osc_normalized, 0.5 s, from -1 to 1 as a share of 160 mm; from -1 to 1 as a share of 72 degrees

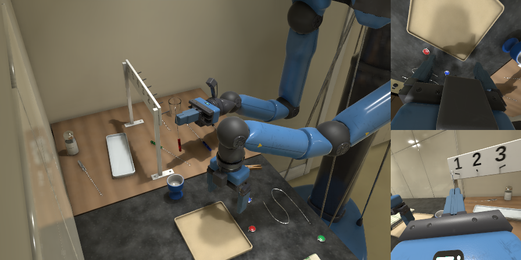R 585 -285 176, 99 -4 16, -4 -100 0, 0. L 636 -50 66, 0 0 -100, 0 -100 0, 94. Base. Camera 1152 336 796, -56 -55 -62, -71 71 1

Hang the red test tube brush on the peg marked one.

[0.103, -0.039, -0.026, 0.000, 0.000, 0.000, 0.99, 0.000, 0.000, 0.000, 0.000, 0.000, 0.000, -1.00, 0.000, 0.000, 0.000]
